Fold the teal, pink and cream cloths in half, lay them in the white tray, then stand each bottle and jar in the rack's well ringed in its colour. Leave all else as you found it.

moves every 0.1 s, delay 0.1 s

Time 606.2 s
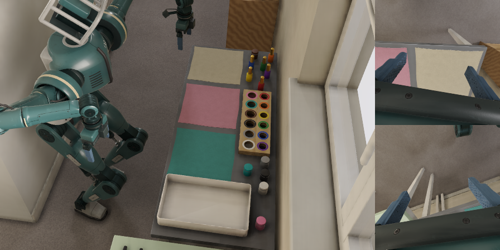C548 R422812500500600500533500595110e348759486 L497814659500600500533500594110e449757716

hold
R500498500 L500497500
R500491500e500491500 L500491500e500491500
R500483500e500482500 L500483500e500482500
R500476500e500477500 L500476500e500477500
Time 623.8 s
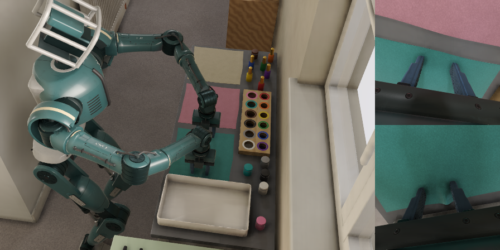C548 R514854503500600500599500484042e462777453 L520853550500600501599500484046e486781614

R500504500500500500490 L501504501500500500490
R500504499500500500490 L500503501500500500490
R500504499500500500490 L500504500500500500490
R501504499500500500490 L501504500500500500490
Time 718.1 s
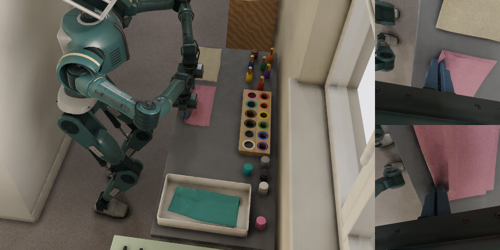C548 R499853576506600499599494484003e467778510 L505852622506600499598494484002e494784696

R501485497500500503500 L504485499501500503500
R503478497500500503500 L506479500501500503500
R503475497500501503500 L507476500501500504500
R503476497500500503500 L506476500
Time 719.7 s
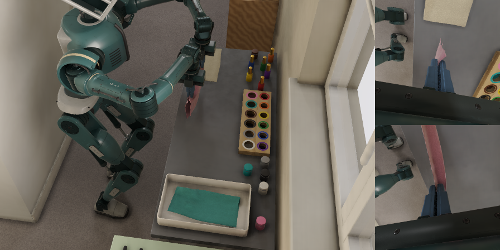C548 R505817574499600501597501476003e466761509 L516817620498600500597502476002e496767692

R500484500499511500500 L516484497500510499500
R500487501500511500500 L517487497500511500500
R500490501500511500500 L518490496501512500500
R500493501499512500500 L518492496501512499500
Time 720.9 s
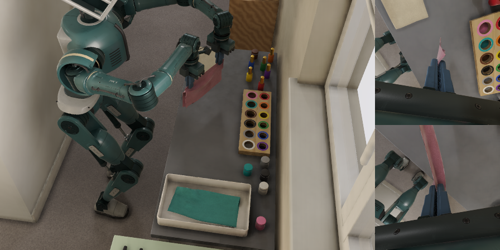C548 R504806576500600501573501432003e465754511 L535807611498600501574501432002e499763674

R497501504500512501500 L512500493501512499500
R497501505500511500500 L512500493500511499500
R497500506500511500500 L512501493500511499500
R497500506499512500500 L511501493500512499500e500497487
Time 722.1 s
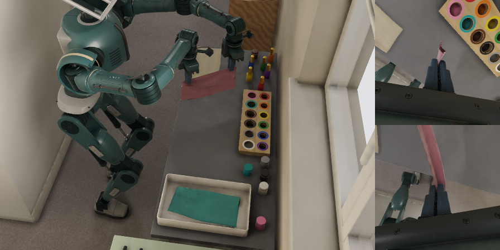C548 R503806583500600501535501406003e468752516 L546807601499600501536501407002e499762657

hold
hold
hold
hold
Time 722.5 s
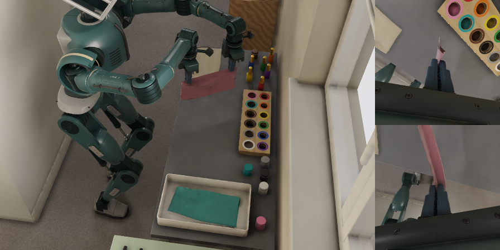C548 R503806583500600501535501406003e468752516 L546807601499600501536501407002e499762657

hold
hold
hold
R499501500500500501500
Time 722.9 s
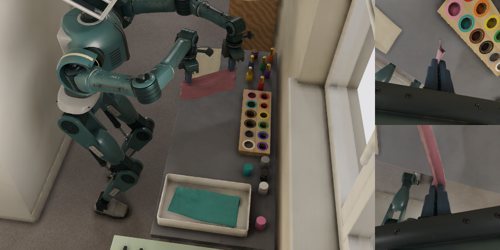C548 R503806583500600501535501406003e468752516 L546807601499600501536501407002e499762657

hold
hold
hold
B500499499
B502497497
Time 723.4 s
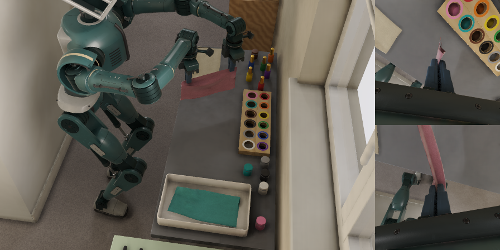C548 R503807583500600501535501406003e468752516 L546807601499600501536501407002e499762657

B505493493
B508489489
B510484485
B512480480
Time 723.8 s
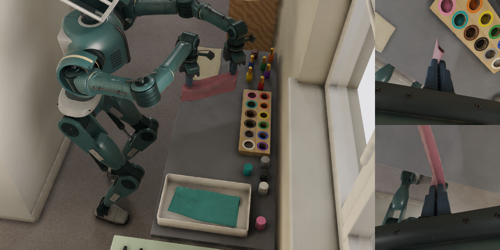C548 R504807576500600501532501405003e467752509 L548807592499600501533501406002e503762649

B515477476
B517473473
B519470470
B520467468
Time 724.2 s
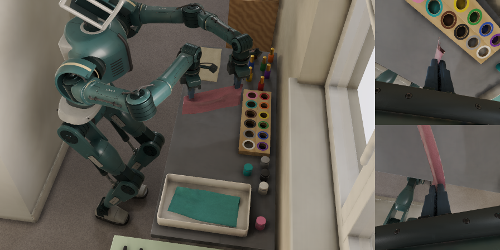C548 R506807555500600501525501403003e464752492 L551807568499600501525501403002e510762629

B522465465
B523463463
B524461461
B524461461
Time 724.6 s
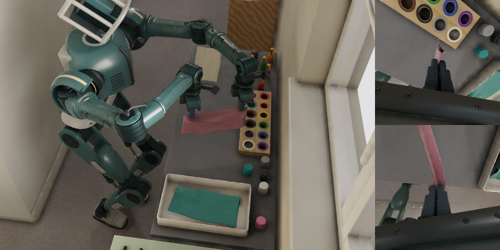C548 R505807527500600501514501401003e457752469 L552807535499600501515501401002e518762600

B524460461
B524460461
B523461462
L502500500 B523462462
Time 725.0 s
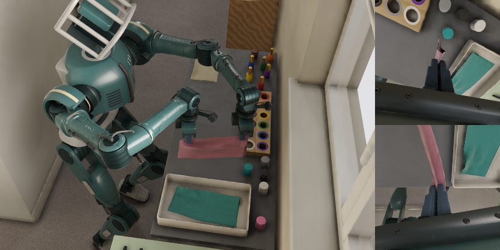C548 R501807497500600501503501400003e447752445 L548807499499600501503501400002e522762568

B522464464
B521466466
B519469469
B518472472
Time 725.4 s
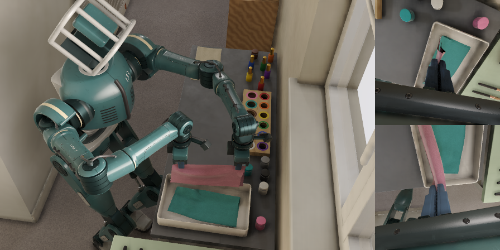C548 R495807471500600501492501400003e435752425 L542807468500600501493501400002e523762539

B516476475
B513479478
B511483482
B508487487
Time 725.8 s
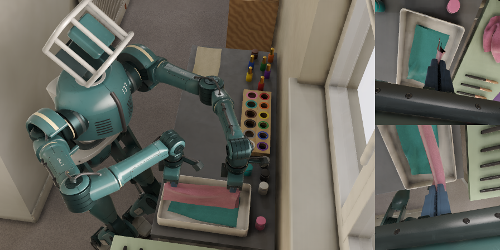C548 R490807455500600501486501401003e427752413 L537807449500600501486501401002e522762521

B506491491
B503495495
hold
hold
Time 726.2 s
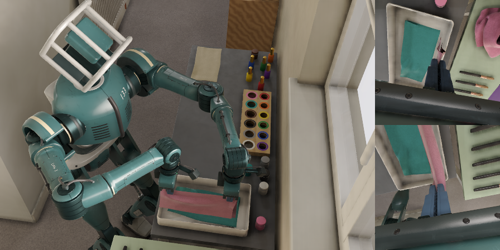C548 R488807451500600501484501401003e425752410 L535807444500600501485501401002e522762516

hold
hold
R500500500500500500500 L500500500500500500500
R500500500 L500500500
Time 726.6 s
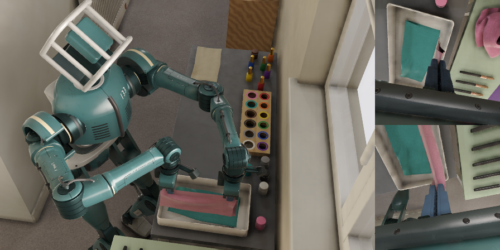C548 R488807451500600501484501401003e425752410 L535807444499600501485501401002e522762517

hold
hold
hold
hold
